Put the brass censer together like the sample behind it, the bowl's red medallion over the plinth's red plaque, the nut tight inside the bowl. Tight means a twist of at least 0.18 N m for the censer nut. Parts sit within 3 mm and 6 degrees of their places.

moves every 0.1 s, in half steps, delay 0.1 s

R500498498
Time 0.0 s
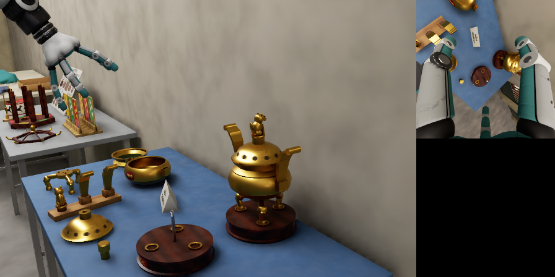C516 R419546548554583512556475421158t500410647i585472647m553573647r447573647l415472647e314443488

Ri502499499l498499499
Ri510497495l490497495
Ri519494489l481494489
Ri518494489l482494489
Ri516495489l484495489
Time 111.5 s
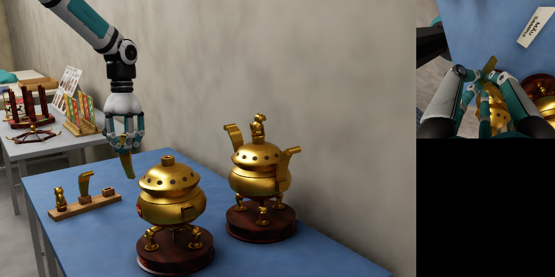C516 R439589540498598482594496467016t500479645i509497645m510510645r491510644l491497646e389467486

R522478470478442493500
R524476472478444495500
R526476470476446498500
R530476466472446498500
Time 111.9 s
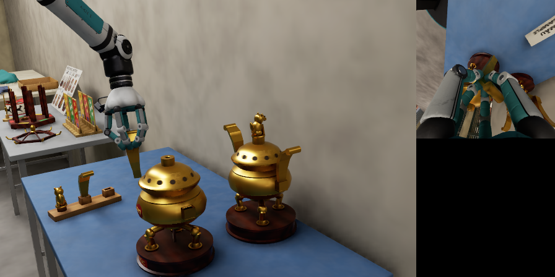C516 R445584533513594468599490512016t500479645i509497645m510509645r491510644l491497646e387466486

R533476462472448498500
R539478459476462498500
R541482459482478499500t501518490m479485482r518488486l533500475
R530494470488490501500
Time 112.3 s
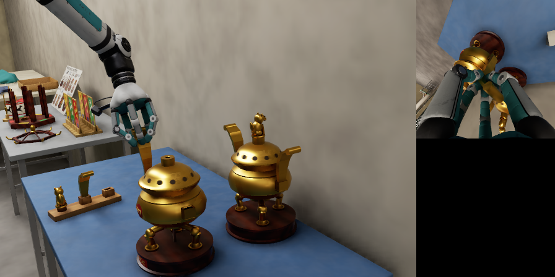C516 R456579524527586456589496546016t500479645i509497645m510509645r491510644l491497646e388465486

R515504485
R504504494
hold
Rt501518490i472501479m478485483r519489487l533499474
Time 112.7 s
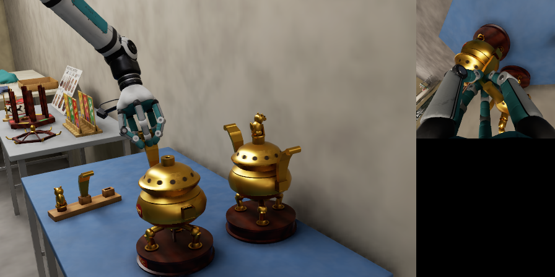C516 R458581522527585455588497548016t500479645i509497645m510509645r491510644l491497646e389466486

hold
R498498498
R498502500498500500500
R498504500
R498506498
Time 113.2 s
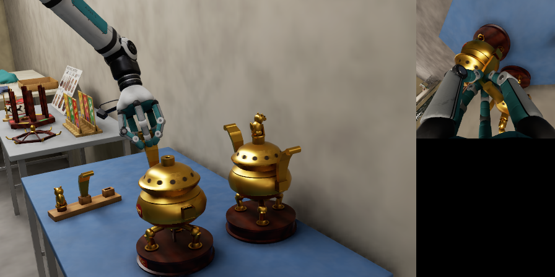C516 R458581522527585454588497547016t500479645i509497645m510509645r491510644l491497646e390467486

R500506498
R498508498
R498508498t501518489m478486483r519490487l534498474
R498508498
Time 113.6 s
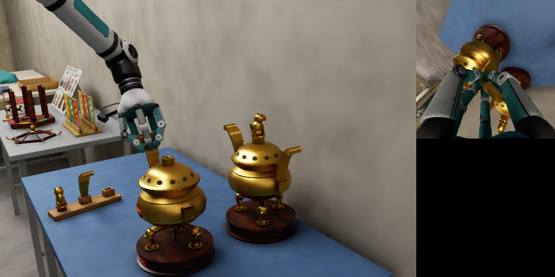C516 R458583522527584454588498547016t500479645i509497645m510509645r491510644l491497646e390468487

R498506498
R498506498
R498508498
R498508498t501518489i471500479m477487483l534498473
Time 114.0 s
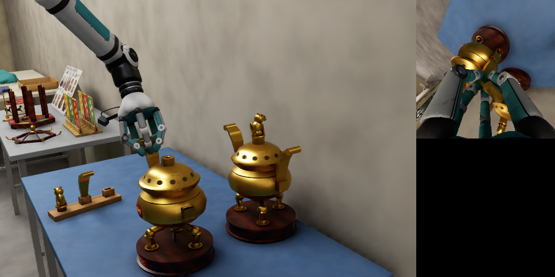C516 R458586522527584454588498547016t500479645i509497645m510509645r491510644l491497646e391469488

R498506498
R498506498
hold
hold
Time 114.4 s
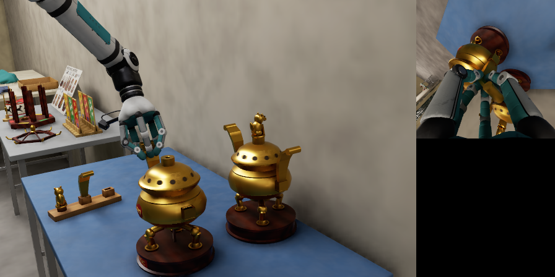C516 R458588522527584454588498548016t500479645i509497645m509509645r491510644l491497646e392470489

Rt501519490r519491488
Rt501519489l534497473
Rt501512493i480502487m486489489r511492492l524502483
R498498498t500503499i495500498m496498498r503499499l506500497
R496496500t500499500i501500500m500501500r500501500l500499500
Rl500499500
R498496500t500500499i500499499m500501499r500501499l500499499
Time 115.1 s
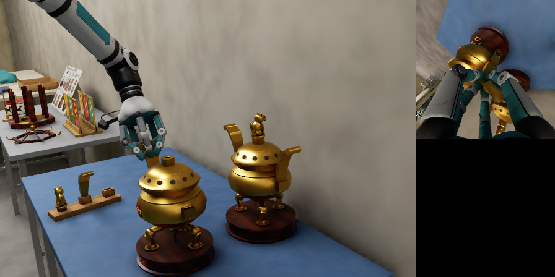C516 R458588523527584454588498548019t500478646i511497646m511511646r490511645l490497647e392470489

Rt500499499i500499499l500499499
R496494498t500496499i502499499m501503499r499503499l497499499
R496494498t500491501i510496500m505510500r495510501l490497499
R496494500t500488502i519493500m508516501r492514502l484495500
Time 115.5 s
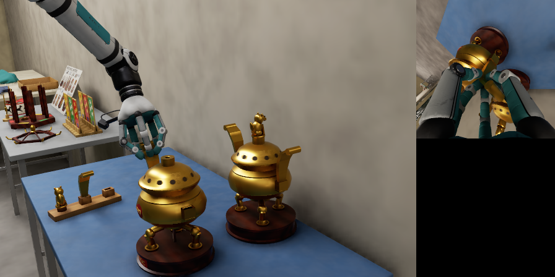C516 R458588523527584454588498548024t500475645i513496646m513513645r489513644l488496646e391470489

Rt500487501i520493500m508516501r491514502l480494500
R496494502t500492501i514496501m506513501l485495501
R493484511i506498501m503504501
R485474519t500500501m500500501
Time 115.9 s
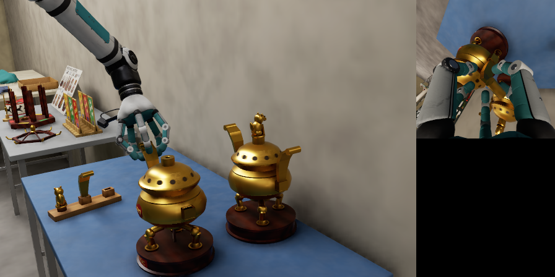C516 R457587524527584454588498547056t500461646i532489646m521530646r480527646l469490646e391470489

R480464527t500502500m499498500
R474458536506496500500t500503500
R463458541524488504500t500503500
R450464537541482509500t500502500
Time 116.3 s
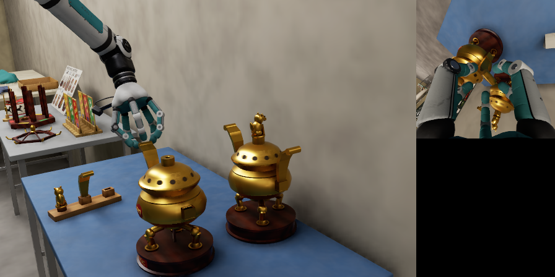C516 R453579531528586458587496550055t500463647i533489647m521528647r479528646l467489647e387468489

R448476530551480513500
R445492524557482514500
R437506522561484512500
R430512525559484512500
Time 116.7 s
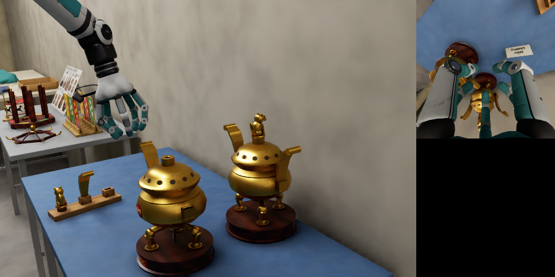C516 R441576539523597498580482557054t500465647i533489647m520528647r479528646l467489647e379456476

R424520527545486517500
R422528531531488520500
R426546537524490524500
R435560540520492529500
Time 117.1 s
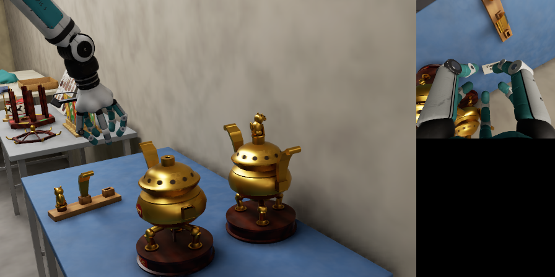C516 R424581547509595529577475558054t500465647i533489647m520528647r479528646l467489647e374451469

R447566540516494535500
R457568539515496543500
R463570539517496543500
R465574540517496539500
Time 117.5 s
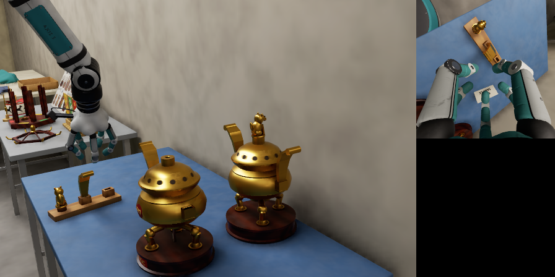C516 R411598558479589541580492559054t500465647i533489647m520528647r479528646l467489647e385462482

R470564534512496527500
R479546521507496514500
R487524509
R494508502502500502500
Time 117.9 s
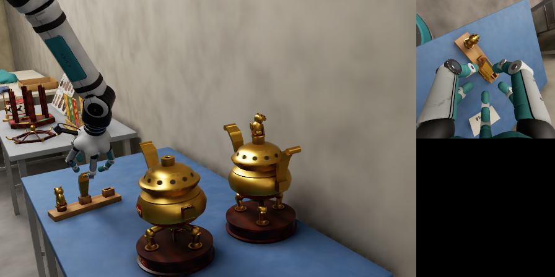C516 R406608564467583544579499561054t500465647i533489647m520528647r479528646l467489647e391471490

hold
hold
R498500498
R494506502
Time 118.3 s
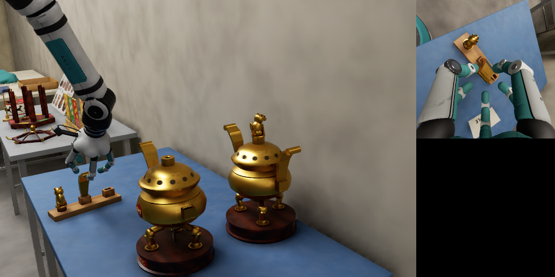C516 R406609564466583545579500561054t500465647i533489647m520528647r479528646l467489647e392472491

R490514507500498500500
R487524513
R483530519
R480530523
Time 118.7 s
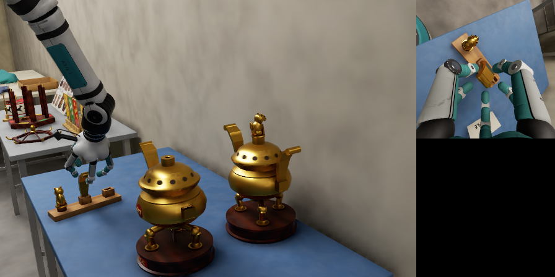C516 R403614567466583544579500561054t500465647i533489647m520528647r479528646l467489647e392476495

R477528522
R481522517
R487514513
R492506505
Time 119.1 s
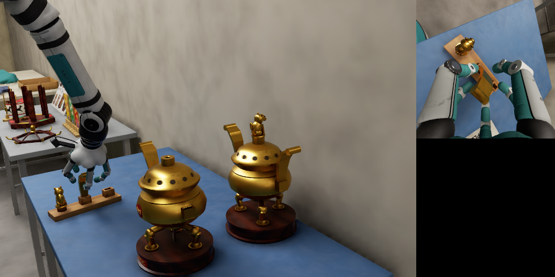C516 R399620572466583544579500561054t500465647i533489647m520528647r479528646l467489647e392480499

hold
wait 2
Rt500502500i499501500m499499500r501500501l502501500
Rt500506500i495502500m497496500r503497501l505502500
hold
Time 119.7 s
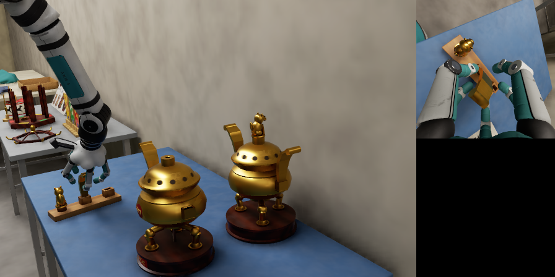C516 R399620572466583544579500561054t500465647i533489647m520528646r479528646l467489647e392480499

Rt500506500i495502500m497496500r503495500l505502500
Rt500506500i495502500m497496500r504495500l505502500
Rt500506500i495502500m497496500r504495500l505502500
Rt500506500i495502500m497496500r504495500l505502500
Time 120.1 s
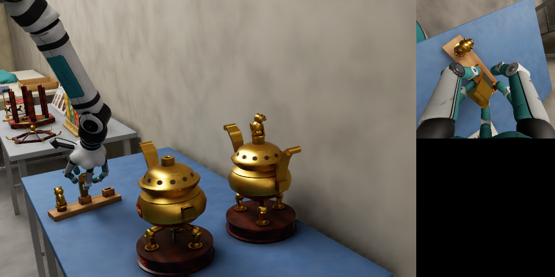C516 R399620572466583544579500561041t500473647i527491647m517524647r483524647l473491647e392480499

Rt500506500i495502500m497496500r504495500l505502500
Rt500504500i495501500m497496500r504495500l505501500
Rt500500499i495501500m497496500r504494499l505501500
Ri495502500m497496500r504494499l505502500
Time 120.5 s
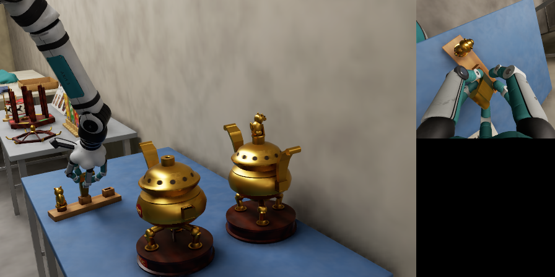C516 R399620572466583544579500561028t500479647i522493647m514519647r487518647l479493647e392480499

Ri495502500m497496500r504495500l505502500
Ri494502500m497495500r500500499l506502500
Ri494502499m500500499l506502499
Ri494502499m500501499r500501499l506502499
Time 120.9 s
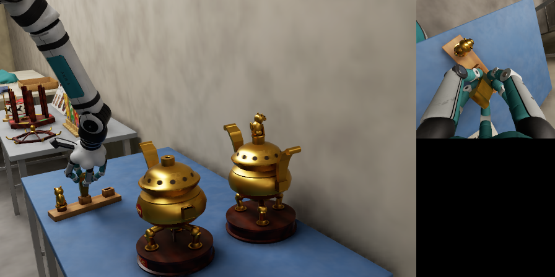C516 R399620572466583544579500561023t500477647i515495647m511514648r489514647l485495647e392480499

Ri494502500l506502500
hold
Ri498500499m499499500l501500499
Rt500505498i492502494m495494496r505494496l507502494
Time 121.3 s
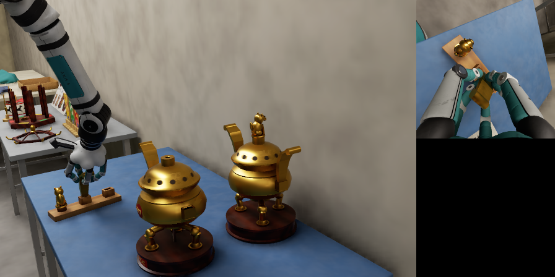C516 R399620572466583544579500561025t500477646i511497648m512516647r489515647l489497648e392480499

Rt500510495i486504490m491488492r509488492l514504490
Rt500512494i482505488m489486490r511485490l518505488
R500490498i482504488m490489492r511489491
R500480498m491491493r510490492
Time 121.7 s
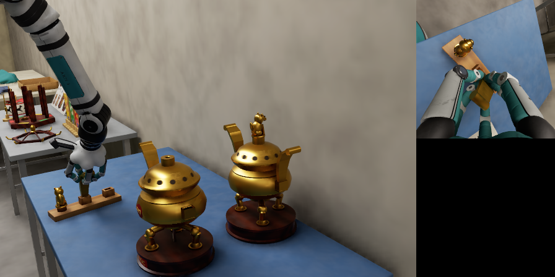C516 R399620572466583544579500561017t500481645i510498646m510511644r490511645l491498646e392481499

R500468498i483503489l517503489
R498462496t500507496i486502491m492494495r509493494l514502491
R498464496t500509496i484502490m491493494r510492493l516502490
R498474498t500509495i482503488r511491492l517502489
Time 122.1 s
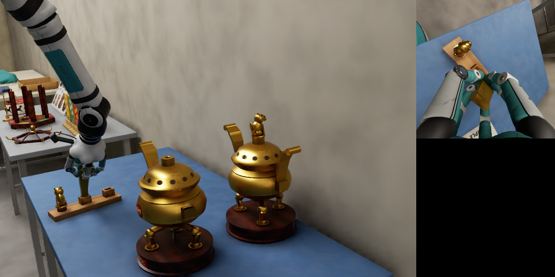C516 R399614572466583545579500561016t500481645i510498646m510511644r490511645l491498646e390476496

R498486500
R498494498i483502489
hold
hold
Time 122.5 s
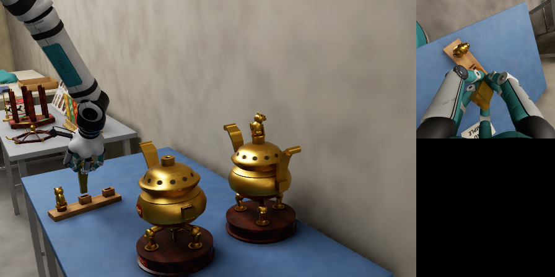C516 R399611572466583544579500561016t500481645i510498646m510511644r490511645l491498646e389475496

R500482496t500515492i475504482m486486488r516485486l525504482
R502464494t500517490i472505479m484484486r517483484l528505479
R509440481r518483484
R518422467m484485486l527504480
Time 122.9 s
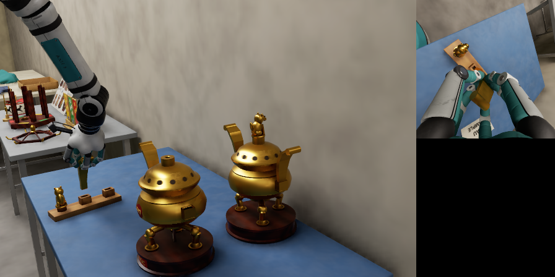C516 R400607571466583544579500561015t500482645i509498646m509510644r490510645l491498645e388473494

R531418452i473504479l527504479
R538424439
R544430433
R547436429
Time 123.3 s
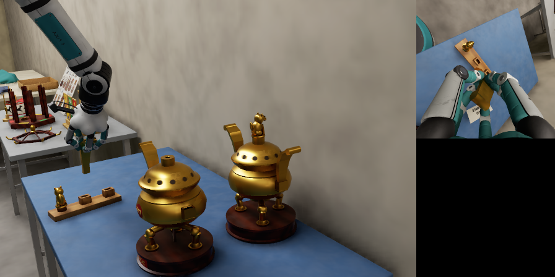C516 R407590560466583545579499561015t500482645i509498646m509510644r491510644l491498645e386462482

R551444424498502500500i472503479r518484484l528503479
R553450422
R555454420500504498500
R557456420500504498500
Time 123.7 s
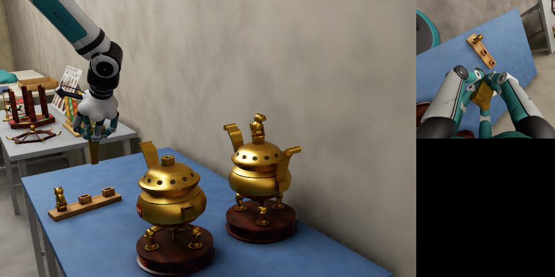C516 R419578544467583545580500560015t500482645i509498646m509510644r491510644l491498645e385455469

R557458418498504498500
R557460418498506498500i472503479m483486486r518485484l528502479
R559462418500506498500
R561464418500504498500
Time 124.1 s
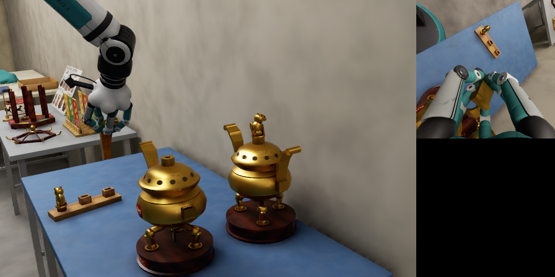C516 R432570527470584546583498556015t500481645i509498646m509510644r491510644l491498645e384451459

R561466418498504498500
R561466420498506498500
R563466420500506498500i472502479m483487487
R563466420500506498500
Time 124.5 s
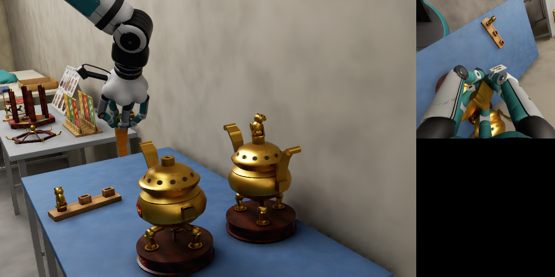C516 R446563509473584547585498553015t500481645i509498646m509510644r491510644l491498645e385450452

R563470420498506498500
R565472419498506498500
R565474421500504498500i471501479r519486485l528501479
R565476421500504498500
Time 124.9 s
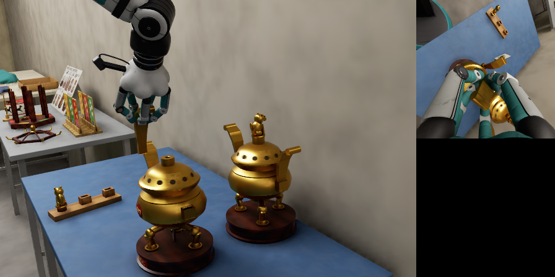C516 R461557492476585548587497549015t500481645i509498646m509510644r491510644l491498645e389451447

R567482421498504498500t500518489m483488487
R567492423498504498500
R564508434
R555524448
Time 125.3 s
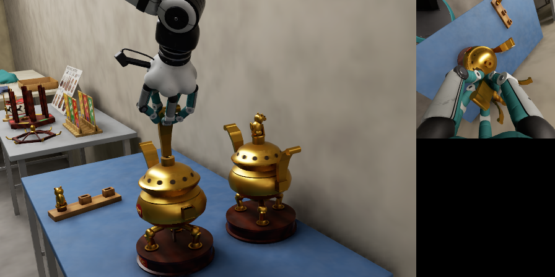C516 R478555474478585548588497547015t500481645i509498646m509510644r491510644l491497645e400457441

R538550471i471500478m482488487l529500478
R521570491
R508582503
R501582508m482489487r520487484
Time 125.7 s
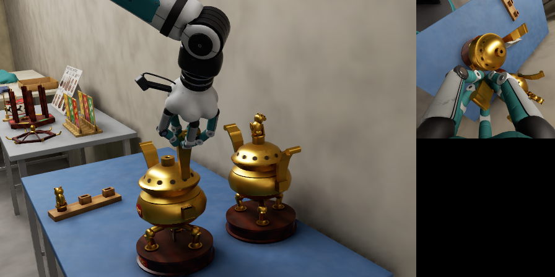C516 R484567471478585547588497547015t500481645i509497646m509510644r491510644l491497645e408463440

R496564506
R496538502
R496516498
hold
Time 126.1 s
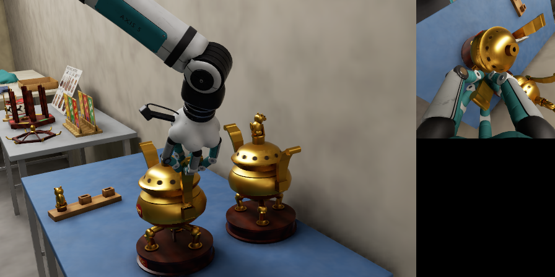C516 R484580472478585547588497547015t500481645i509497646m509510644r491510644l491497645e414468440

hold
hold
R498498498
R498504500502500500500t500518488i470499478m482490488r520488485l529499478
R498508500
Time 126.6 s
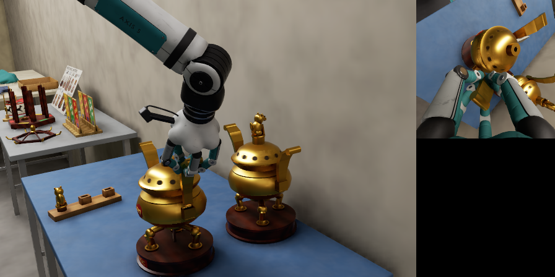C516 R484581472478585548588496547015t500481645i509497646m509510644r491510644l491497645e414468440

R498508498
R498508496
R498508496
R498506498
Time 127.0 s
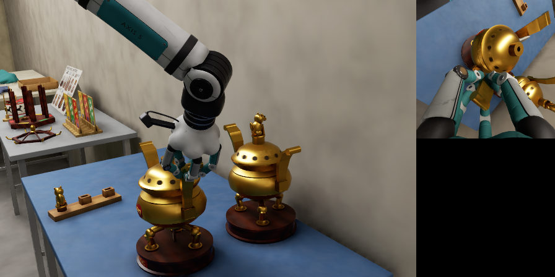C516 R484584472478585548588496547015t500481644i509497646m509510644r491510644l491497645e415470440

R498506498
R498508498
R498508498
R498508498i470498477m481491488r521489485
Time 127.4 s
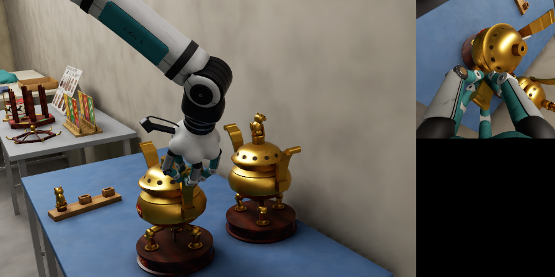C516 R484586473478585548588496547015t500481644i509497646m509510644r491510644l491497645e416471440

R498508498
R498508498t500519488l530498477
R500504498
hold
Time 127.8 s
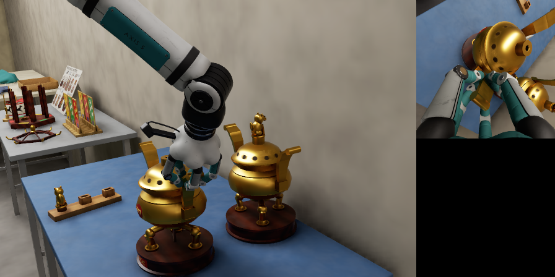C516 R484588473478585548588496547015t500482644i509497646m509510644r491510644l491497645e417472440

hold
Rt500514492i476502483m489491492r514489489l523502484
R500496498t500505498i491500496m495498498r506497497l509500496
R500494496t500499500i500499500m500501500r500501500l500499500
Ri500499500l500499500
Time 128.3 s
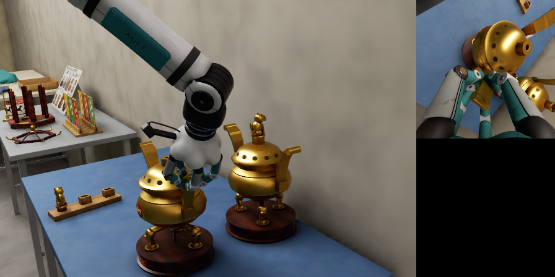C516 R484588472478585548588496547017t500480645i510497646m510511645r489511645l490497646e417472440

R498496496t500500499i500499499m500500499r500500499l500499499
R498494496t500500499i500499499m500500499r501500499l500499499
R500494496t500497500i502499499m501502500r500502499l498499499
Rt500491501i509497500m505508501r496508500l492497499
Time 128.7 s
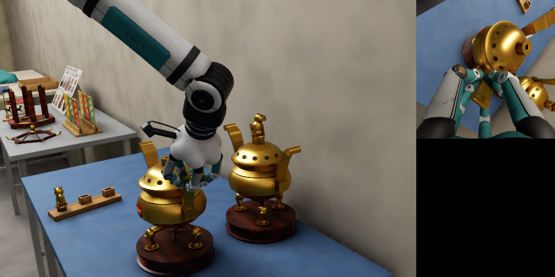C516 R484588472478585548588496547020t500479645i511496646m511512644r488512645l488496646e417472440

R500496496t500487501i517495500m507512501r493514500l483494499
R500494494t500486502i519494501m508513502r490519501l481494501
R503486488i515495501m506510501r493514501l485495501
R507476480r496506501
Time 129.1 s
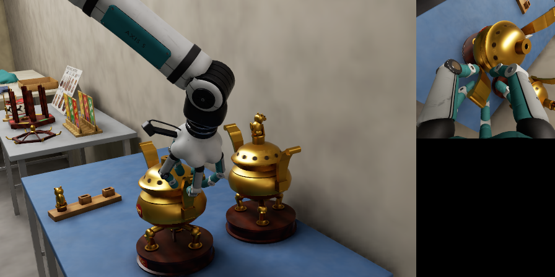C516 R485587471478585548588496547049t500465646i527491646m518524646r481527645l472491646e417472440

R512466469t500499500r500500501
R513458461500502498500t500501500r501498501
R509448457497506492500t500503500
R502442464495510488500
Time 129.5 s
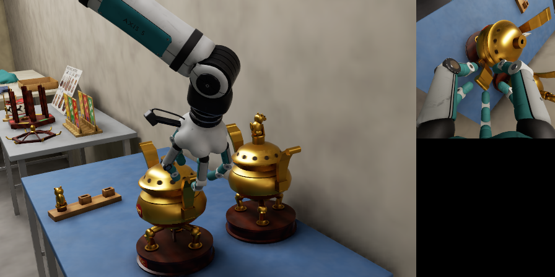C516 R488579464480585548589495546055t500463647i533489647m520527646r479529647l467489646e416470437

R479452487493508488500
R459468515489504489500
R437486544483504483500
R422500565476504478500
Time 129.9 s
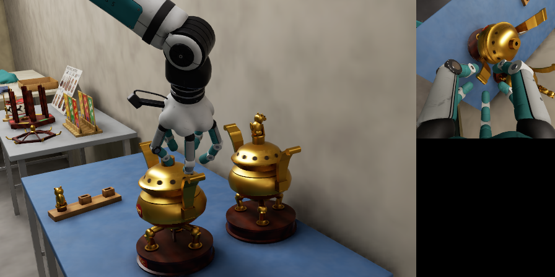C516 R483571464491590543590489541053t500465647i533489647m520528646r479528647l467489646e404460437

R415510574474504470500
R417516576475504462500
R419520576483500459500
R421522573489496461500
